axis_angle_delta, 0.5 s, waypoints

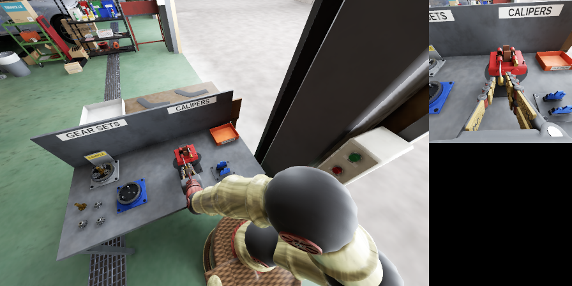R 454 189 212, 85 6 -52, 7 -100 0, 26. Camera 44 169 928, 58 -20 -79, -32 -95 0

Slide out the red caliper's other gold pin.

position: 1.7 -1.5 3.0; rotation: -0.10 0.99 0.01 1.5
